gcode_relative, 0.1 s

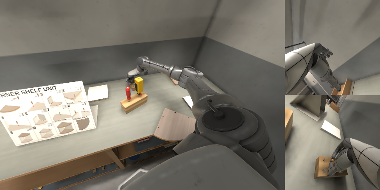R 738 -332 42, 3 5 -100, 52 85 6, 8, tips 17 33 122, 18 68 124, 7 47 80, -11 43 71. L 643 497 471, 69 32 -65, -68 -2 -73, 104, tips 9 10 133, 25 -112 135, 7 -113 135, -11 -113 131. Base. Head -33 45. Camera 124 -44 592, 59 -38 -72, -54 -84 0

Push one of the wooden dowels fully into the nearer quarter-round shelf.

T1 G91 G1 X-0.1 Y-0.1 Z-0.6
